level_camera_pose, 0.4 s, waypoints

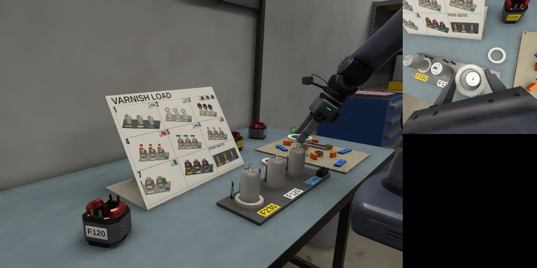R 294 200 777, -53 84 15, 27 0 96, 68. Base. Camera 331, 0 25 97, 100 0 0
R574550444447584515527500596068 B500500500

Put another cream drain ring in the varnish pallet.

R573565445447583515528500596055
